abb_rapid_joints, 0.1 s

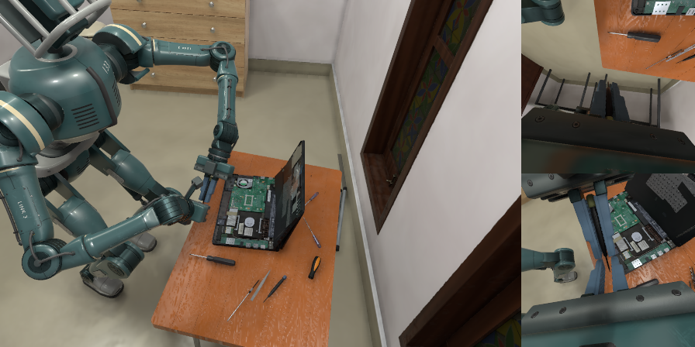R joints 37 32 -46 101 -101 71 -44, 440 -30 207, 1 71 -71, 100 -2 -1, 13. L joints 84 35 -107 99 115 -33 -46, 441 -6 222, -2 -71 -71, 100 -1 -2, 9. Torso joints 227. Base. Camera 828 -630 1069, -23 67 -71, 93 37 5
T_ROB_R: MoveAbsJ [37.1,31.7,-46.0,101.0,-100.9,71.0,-44.0], vmax, fine, tool0;
T_ROB_R: g_MoveTo 12.5;
T_ROB_L: MoveAbsJ [84.5,35.1,-107.2,99.3,115.3,-33.3,-45.7], vmax, fine, tool0;
T_ROB_L: g_MoveTo 8.9;
Set_torso [227.3];
Set_base [0.0,0.0,0.0];

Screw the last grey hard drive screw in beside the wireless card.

T_ROB_R: MoveAbsJ [37.2,31.5,-46.1,100.8,-100.9,71.0,-44.0], vmax, fine, tool0;
T_ROB_R: g_MoveTo 0.0;
T_ROB_L: g_MoveTo 0.0;
Set_base [0.0,-0.1,0.0];
